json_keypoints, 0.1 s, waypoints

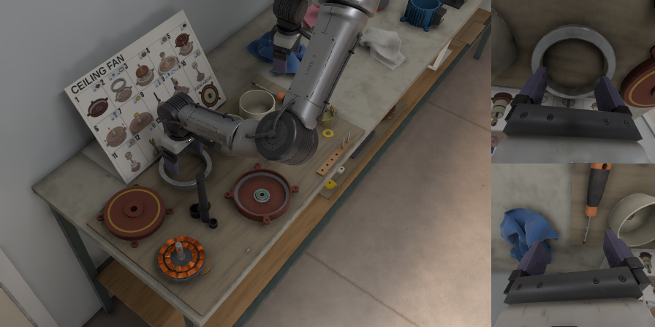R 61 -56 137, 0 0 -100, 67 74 0, 94. L 426 166 61, -1 0 -100, 83 56 -1, 82. Base. Camera 525 1046 1105, -18 -60 -78, -96 29 0
{"right": {"points": [61.2, -55.7, 257.4, 23.0, -98.6, 137.6, 99.1, -13.7, 137.2]}, "left": {"points": [426.7, 166.2, 181.4, 467.9, 195.0, 61.2, 384.0, 137.6, 61.7]}, "base": [0.0, 0.0, 0.000]}

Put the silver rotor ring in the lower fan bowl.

{"right": {"points": [60.7, -56.0, 257.6, 23.1, -98.1, 137.4, 99.2, -13.2, 137.9]}, "left": {"points": [426.7, 165.4, 171.1, 468.5, 194.6, 51.2, 384.7, 137.2, 51.1]}, "base": [-0.2, -0.2, 0.000]}
